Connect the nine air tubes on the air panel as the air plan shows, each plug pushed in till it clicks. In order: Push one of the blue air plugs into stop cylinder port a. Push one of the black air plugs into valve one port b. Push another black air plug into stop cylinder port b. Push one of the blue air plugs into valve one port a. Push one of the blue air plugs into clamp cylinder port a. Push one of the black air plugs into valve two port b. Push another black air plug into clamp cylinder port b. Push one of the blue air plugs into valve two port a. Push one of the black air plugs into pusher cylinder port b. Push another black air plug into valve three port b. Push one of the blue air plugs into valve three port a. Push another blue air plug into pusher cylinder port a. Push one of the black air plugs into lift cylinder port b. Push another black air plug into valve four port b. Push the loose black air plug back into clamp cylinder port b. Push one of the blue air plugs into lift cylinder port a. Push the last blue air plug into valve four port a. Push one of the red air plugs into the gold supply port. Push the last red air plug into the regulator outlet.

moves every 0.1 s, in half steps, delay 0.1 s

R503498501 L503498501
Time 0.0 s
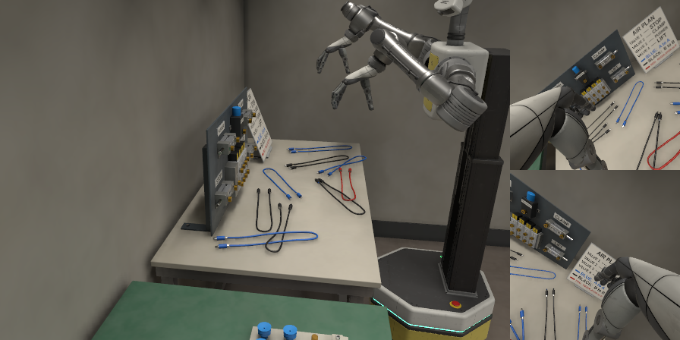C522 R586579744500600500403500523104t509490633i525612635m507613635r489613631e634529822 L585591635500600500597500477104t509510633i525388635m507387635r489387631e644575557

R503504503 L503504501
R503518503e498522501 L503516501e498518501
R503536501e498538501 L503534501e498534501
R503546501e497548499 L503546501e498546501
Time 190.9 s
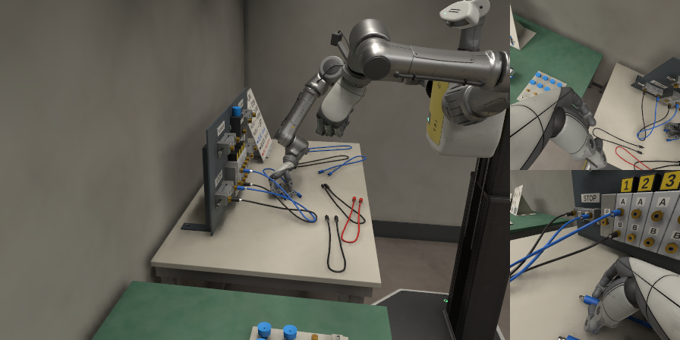C522 R528687648518583447405500468002t517537622i519563623m507547579r489543570e580574708 L547572508525566571567436537012t516470622i518429623m506453580r489457571e637538468

Rt500506499i500494498m500500497r500500497
Rt500503500i501497500m500500497r500500497
Rt500503500m500500497r500500497
Rt500504499i501496498m500500497r500501497
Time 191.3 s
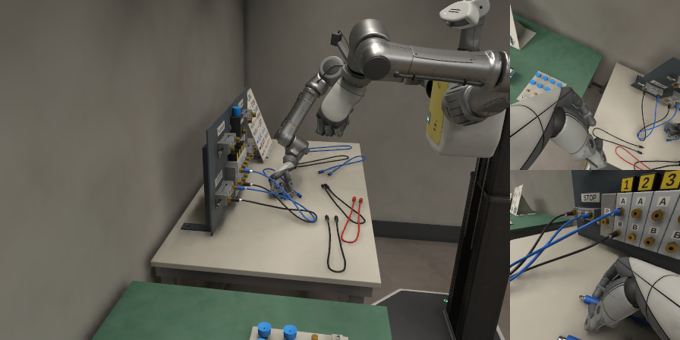C522 R528687648518583447405500468001t518537622i519563624m507547574r489543566e580574708 L547571508525566571567436537012t516470622i518429623m506453580r489457571e637538468

Rt500509497i501491496m500500497
R503498501t501516493i502484491m500501498r500501498
R503492501t503525489i505477486m500501498r500501498
R503482501500502500500t502520492i504481489m500501497r500501498
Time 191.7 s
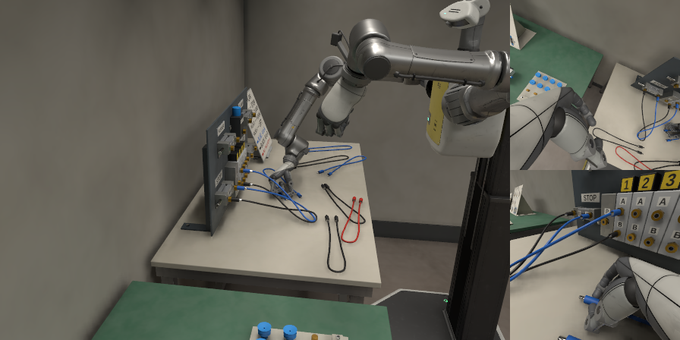C522 R528687648518583447405501468000t518538621i519562623m507547571r489545563e580573708 L546572508525566571567436537012t516470622i518429623m506453580r489457571e637538468

R503470501500508500500t501514495i503486493r500501497
R503458503500516500500t500511496i502489494m500501497
R505446507499526498500t500513496i502487494r500501498
R507434506500536496500t501516494i503484492
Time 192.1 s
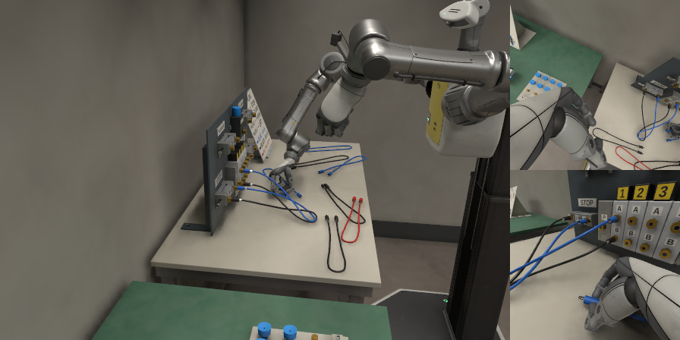C522 R527680648514583446403501476001t518538621i519562623m507548568r489546560e583568715 L546572508525566571567436537012t516470622i518429623m506453580r489457571e637538468

R510430505501542491500t502519492i504482489
R512428508500546489500t502521490i502479487e575566606
R508428514499548492500t503524488i497479486
R504422516499550492500t503527487i503476484
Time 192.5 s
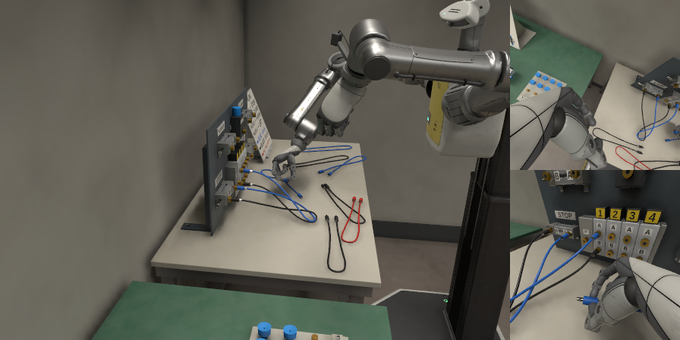C522 R528665650502583444401507508000t518539621i520561623m507549567r489546560e598577737 L547571508525566571567436537012t516470622i518429623m506453580r489457571e637538468

R503420514498554490500t503527487
R504420516498556488500t503526487
R503420520498556488500t503526487
R503420525496556489500t503526487e489456494
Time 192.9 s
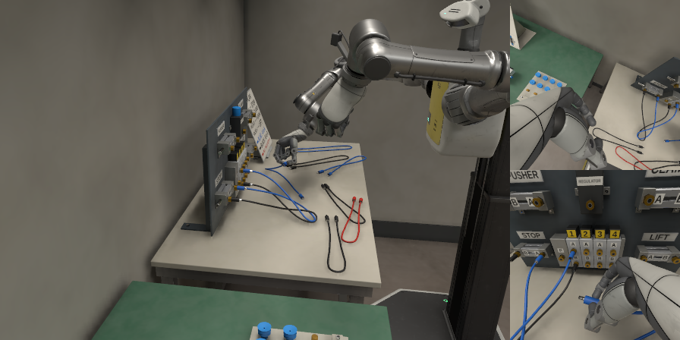C522 R528647654484583446414516549000t518539621i519561623m507549567r489546560e601574740 L546572508525566571567435537012t516470622i518429623m506453580r489457571e637538468

R502422527494556490500t503526487
R501424530493558488500t503526487
R498428533493558488500t503526487
R493430537492556490500t503526487
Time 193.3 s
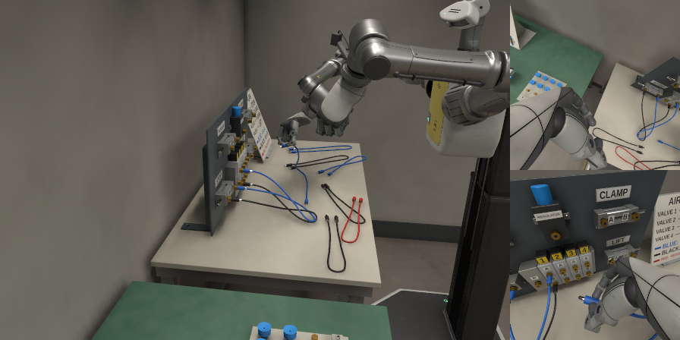C522 R528633660471582450439524575000t518539621i519561623m507549567r489546560e599566739 L547571508525566571567436537012t516470622i518429623m506453580r489457571e637538468

R488434541491556493500t503526487
R481442546491556493500t503526487
R474450549489556494500t503526487
R463464549487556494500t503526487
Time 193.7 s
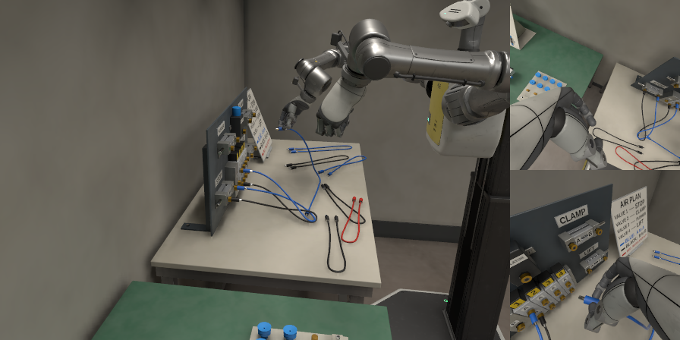C522 R524620670457581459474532591000t518539621i519561623m507549567r489546560e599560737 L547571508525566571567436537012t516470622i518429623m506453580r489457571e637538468

R453476546488554496500t503526487
R449492539490544497500t503526487
R448502533494534500500t503526487
R456510524496522500500t503526487
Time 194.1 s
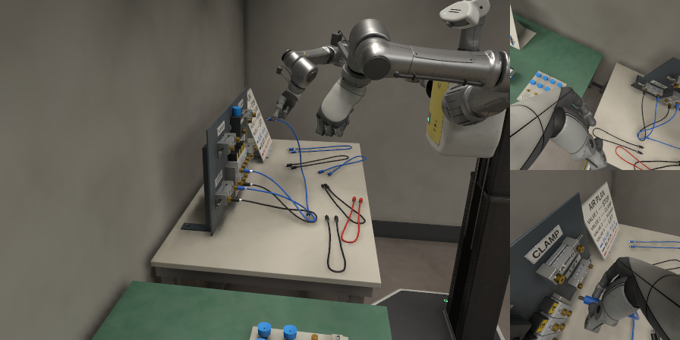C522 R514616679447579470508540591000t518539621i519561623m507549567r489546560e595561733 L546572508525566571567436537012t516470622i518429623m506453580r489457571e637538468

R465512516496512501500t503526487
R478508511t503526487
R490504506t503526487
R497500503t503525489i505478486
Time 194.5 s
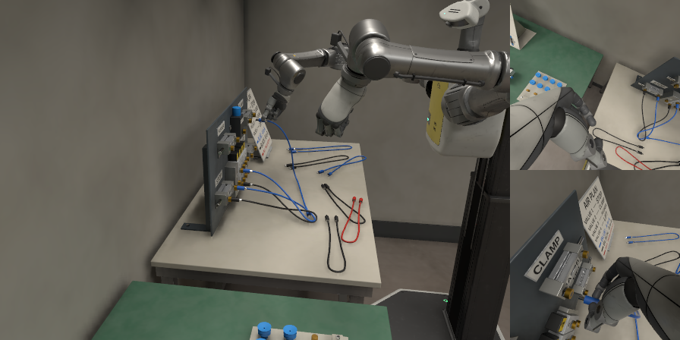C522 R506619682445578472515542589000t518539621i519561623m507549567r489546560e593563730 L546572508525566571567436537012t516470622i518429623m506453580r489457571e637538468

Rt502519492i504482490m500500499r500501500
Rt501514495i502487493m500501499r500501499
Rt501511496i502490495
Rt500512496
